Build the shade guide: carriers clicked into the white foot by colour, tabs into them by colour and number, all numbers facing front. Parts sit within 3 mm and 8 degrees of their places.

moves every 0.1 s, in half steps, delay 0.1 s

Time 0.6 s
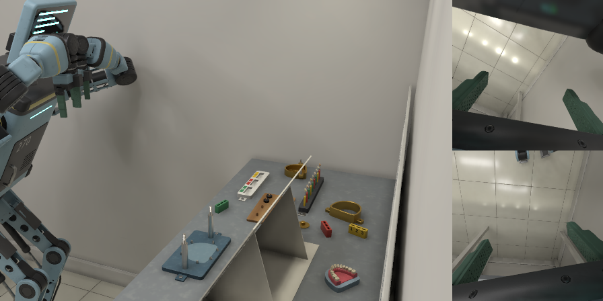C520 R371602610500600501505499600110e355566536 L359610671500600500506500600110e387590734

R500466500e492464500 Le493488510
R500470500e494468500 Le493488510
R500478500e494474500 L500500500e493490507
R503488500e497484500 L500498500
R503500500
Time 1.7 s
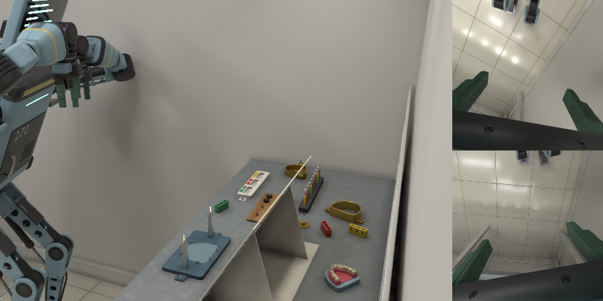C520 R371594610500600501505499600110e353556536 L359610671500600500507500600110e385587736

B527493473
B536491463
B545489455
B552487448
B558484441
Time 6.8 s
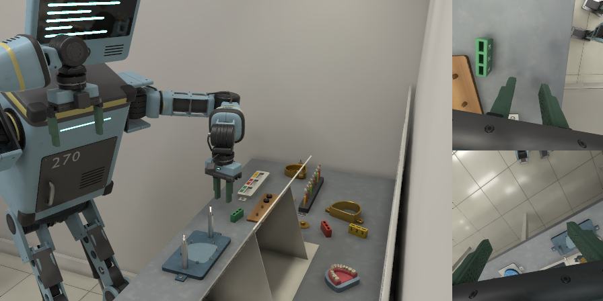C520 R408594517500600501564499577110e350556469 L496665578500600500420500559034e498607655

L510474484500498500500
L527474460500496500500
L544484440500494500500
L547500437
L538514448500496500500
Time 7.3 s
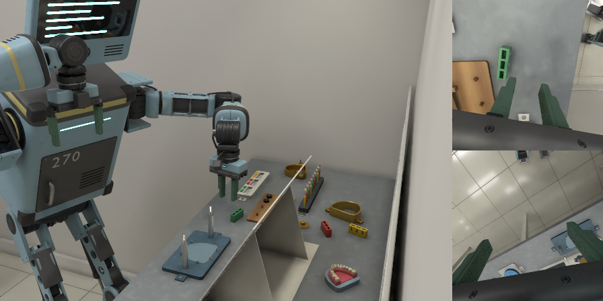C520 R408594517500600501564500577110e350556469 L503660568500600500418500557034e500606644

L522522471
L508524491
L501516501
hold
hold
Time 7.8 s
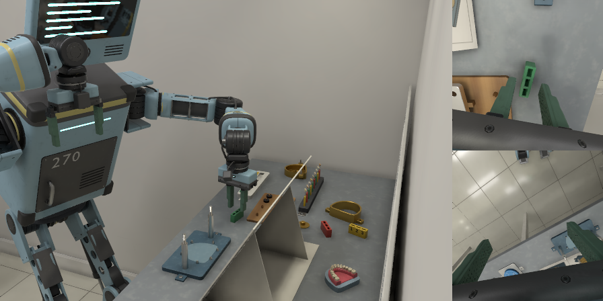C520 R408594517500600501564500577110e350556469 L507665563500600500417500556034e500609640

hold
L501512499
L501524499499498499500
L500530500
L500524500
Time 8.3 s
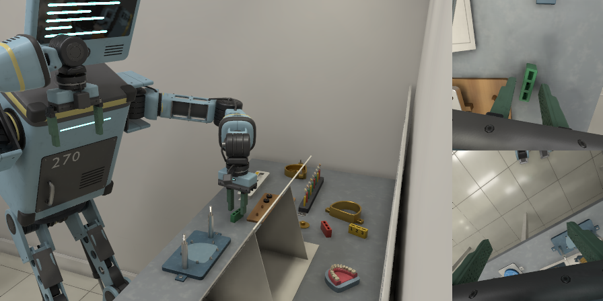C520 R408594517500600501564499577110e350556469 L507669563500600499417500555034e500610640

L500514500
hold
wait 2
L500500500500500500466
hold
hold
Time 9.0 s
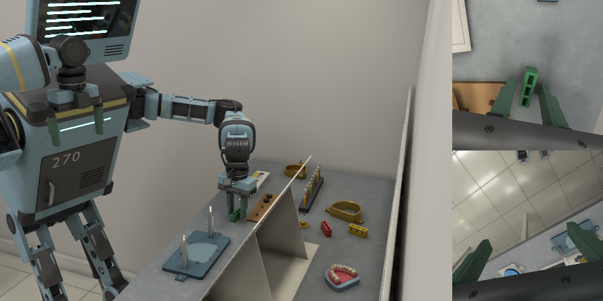C520 R408594517500600501564499577110e350556469 L507671563500600499417501555034e499611640

hold
hold
hold
L500490500
L500474500
L503456511501498501500
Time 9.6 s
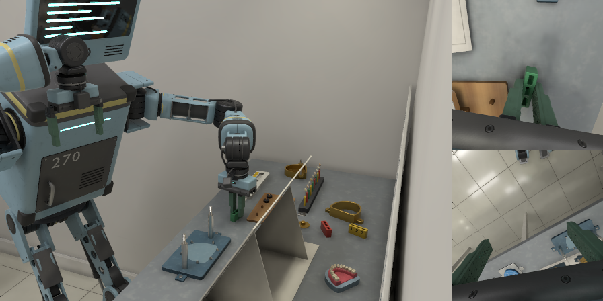C520 R408594517500600501564499577110e350556469 L507668563500600499417501555015e500610641

L508440532501494501500e502466530
L513440556500492500500
L519458582500490500500
L522480596500488500500
L522494601500486500500
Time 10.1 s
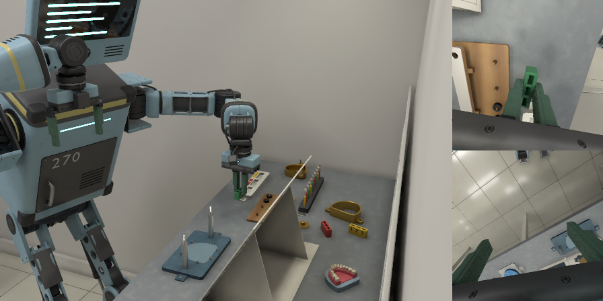C520 R408594517500600501564499577110e350556469 L511656580500600500412501548015e498604656

L524500603501486501500
L525504601501486501500
L523510594500488500500
L519518582500490500500
L513524559501492499500
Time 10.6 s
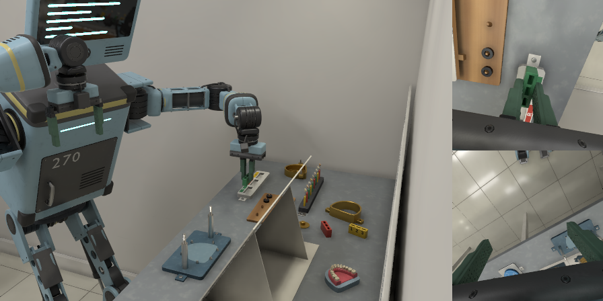C520 R408594517500600501564499577110e350556469 L516658603500600499408500538015e491603675

L506526531
L503522511
hold
hold
hold
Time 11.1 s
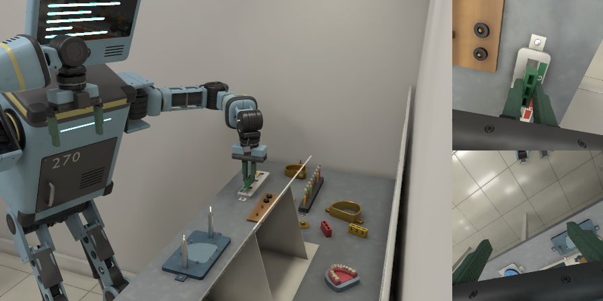C520 R408594517500600501564499577110e350556469 L518662610501600500407500536015e487604681

L496510496
L494522494500502500500
L496526496
L499524499
L500522500
L500520500
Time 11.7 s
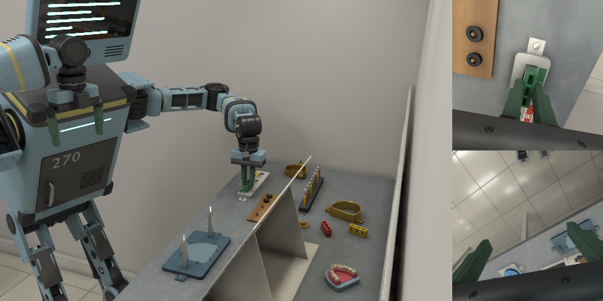C520 R408594517500600501564499577110e350556469 L517667609501600500407501537015e487605680

L500522500
L500528500
hold
hold
hold
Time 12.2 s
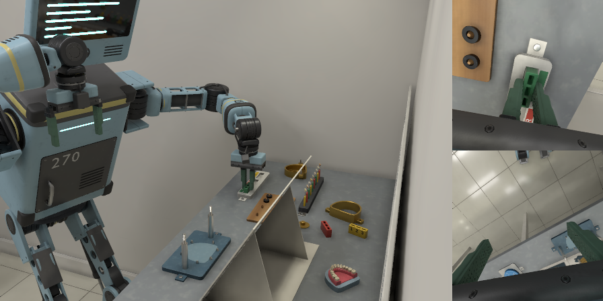C520 R408594517500600501564499577110e350556469 L517669609501600500407501537015e488605680

L500512500
L500508500
L500502500
L500498500
L500496500
hold
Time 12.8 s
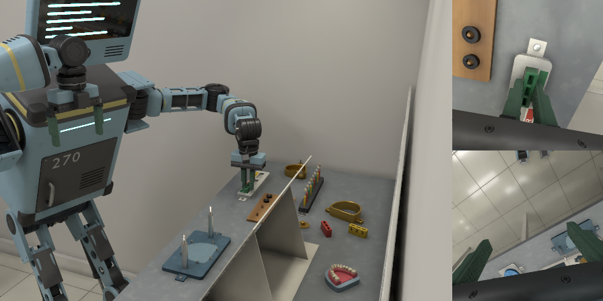C520 R408594517500600501564499577110e350556469 L517669609501600500407501537015e487605680

hold
L500496500500500500511
hold
hold
hold
L500492500
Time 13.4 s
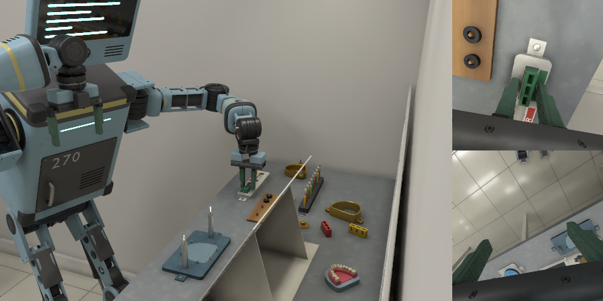C520 R408594517500600501564499577110e350556469 L517668609501600500407501537026e487605680

L500476500
L494454503
L486436506
L466438512
L437454523
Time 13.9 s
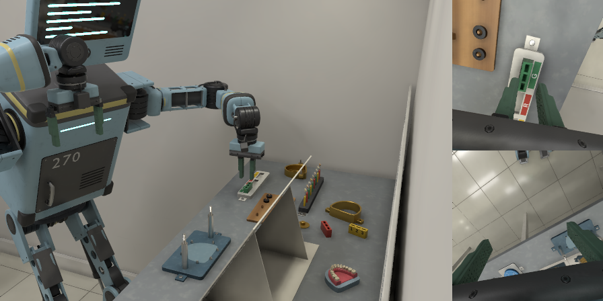C520 R408594517500600501564499577110e350556469 L515657609501600500407501537026e487603682

L420474532
L416490533500500503500
L430500527
L452502518
L475502509
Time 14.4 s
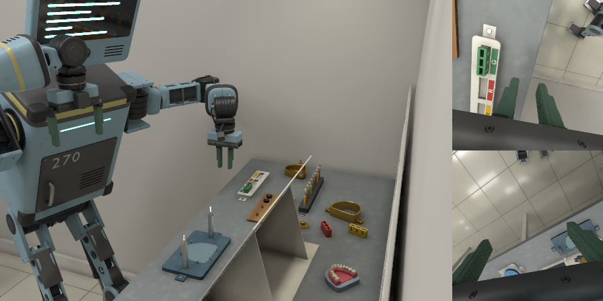C520 R408594517500600501564499577110e350556469 L495653617500600500407500537026e478600693

hold
L499500501500500500500
hold
hold
B503500498
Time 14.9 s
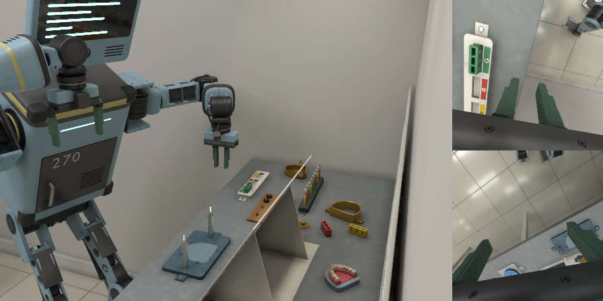C520 R408594517500600501564499577110e350556469 L493653618500600500407500537026e477600694

B513500493
B527500485
B541499477
B552499471
B559499468
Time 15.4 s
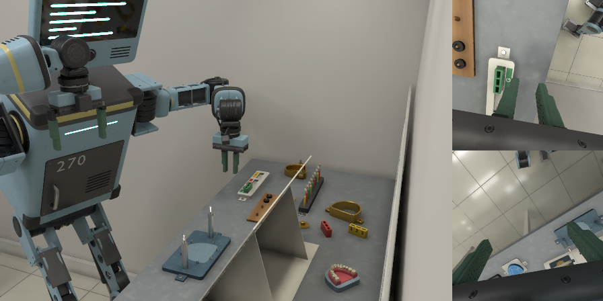C520 R414594507500600500568500573110e352556463 L504653603500600500409500542026e489600682

B561498467
B559498467
B554498469
B546499474
B534499481
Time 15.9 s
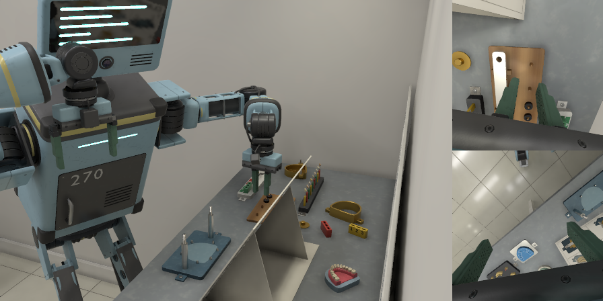C520 R426594479500600501576499565110e359556444 L527653564500600500415500552026e521600645

B520500488
hold
hold
hold
hold
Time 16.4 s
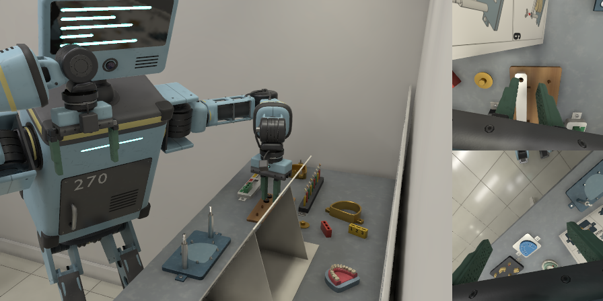C520 R427594474500600501578499562110e361556438 L531653555500600500416500555026e530600632

hold
hold
hold
L500482500500500500508
L503460500500498500500
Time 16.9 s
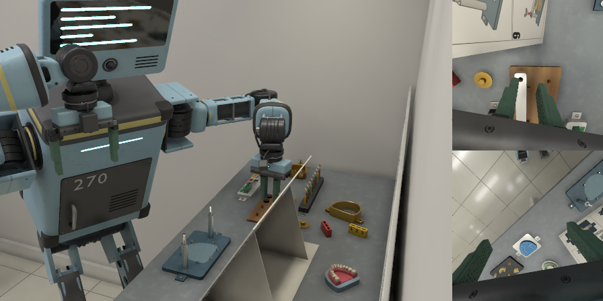C520 R427594473500600501578499562110e361556438 L531651555500600500416500555034e530600632

L513432495499490501500
L527414492494480503500
L552420486492466503500
L576440481489452506500
L593466478486440506500
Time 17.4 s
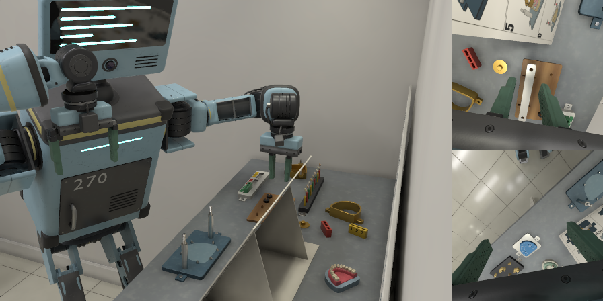C520 R427594473500600501578499562110e361556438 L540634553499600495407501537034e531598631

L603486476484434502500
L607498475484432499500
L608502473483432498500
L611502473483432495500
L611504476484432493500
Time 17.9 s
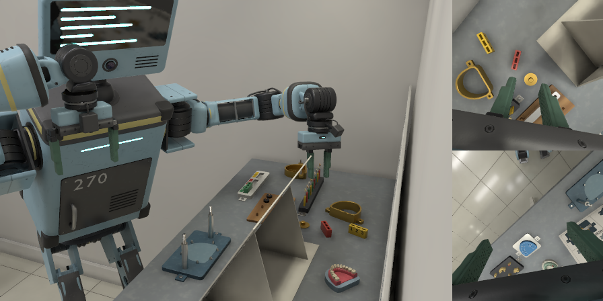C520 R427594473500600501578499562110e361556438 L567631546504598481403499477034e534599625

L607518478486434492500
L600538479488440489500e511504474
L579566484491452489500
L556586490494466492500
L534596494497480494500
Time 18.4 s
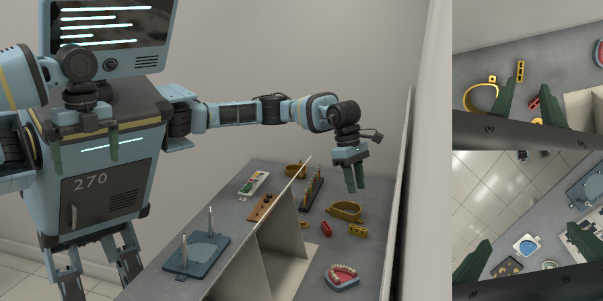C520 R427594473500600501578499562110e361556438 L592641541522595477428500431034e538600617

L518590498498490496500
L508566500
L503540500499498499500
L499518499
hold
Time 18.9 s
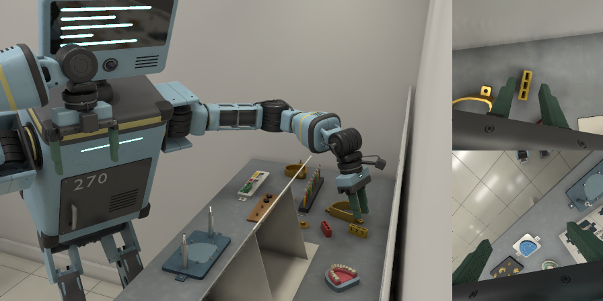C520 R427594473500600501578499562110e361556438 L596658540525594477433500426034e538605616

L500500500
hold
L500504500
L497514503
L496528504501498499500
L496540504
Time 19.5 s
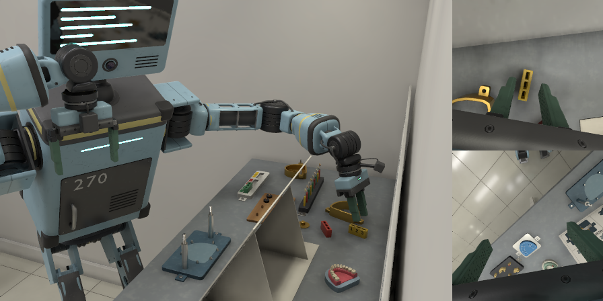C520 R427594473500600501578499562110e361556438 L595661540526594477434500425034e538606617

L497548503
L499540501
L499526501
L500512500
hold
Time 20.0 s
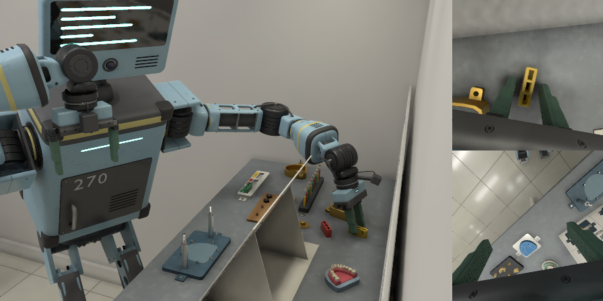C520 R427594473500600501578499562110e361556438 L595670541526594478434500425034e538608617

hold
L500500500
L500500500500500500466
hold
hold
hold
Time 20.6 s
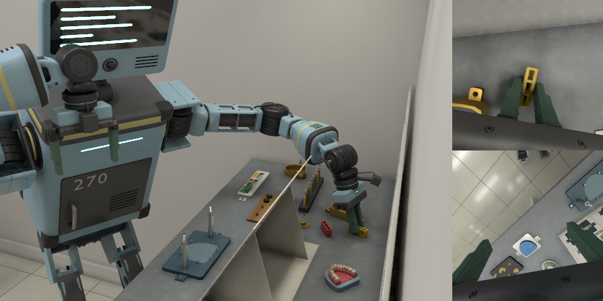C520 R427594473500600501578499562110e361556438 L595670541526594478434500425016e538608617

L500496500
L500480500
L499460501
L490432507500510500500
L481412515499522501500
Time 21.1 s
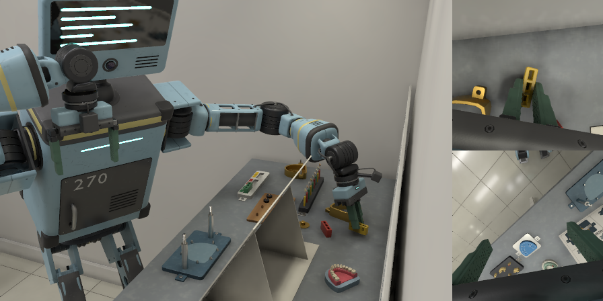C520 R427594473500600501578499562110e361556438 L595666541526594478434500425015e537607617

L462416531499542501500
L446434545501562501500
L433462555501574501500
L429484557500578500500
L429498560499578501500
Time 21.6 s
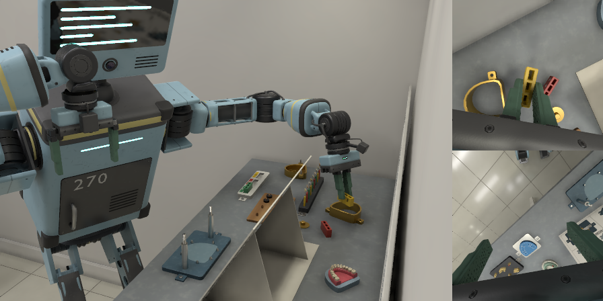C520 R427594473500600501578499562110e361556438 L584647550514594469408501460015e531600631

L429500560500578503500
L428502561501580501500e466490545
L429504562501580501500e467494538
L431504564501578501500e468492533
L431508564501576501500e468494533
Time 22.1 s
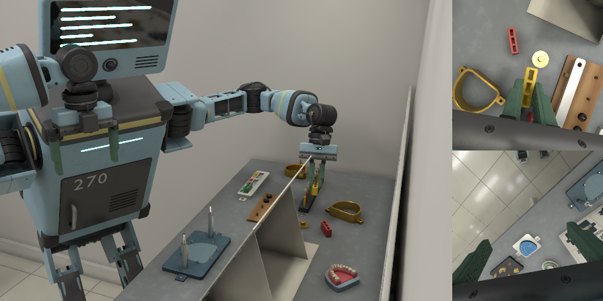C520 R427594473500600501578499562110e361556438 L565647566490594467405501531015e521596644

L439514555500568503500e474492525
L453520544500556503500e481492517
L468526530501536501500e489498509
L486518514500518500500e493500507
L493516507
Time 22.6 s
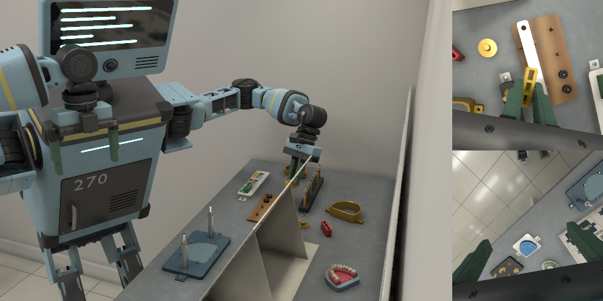C520 R427594473500600501578499562110e361556438 L551650580474594478436501577015e514594651

hold
L500502500
hold
B500500501
B501500508
B504499520
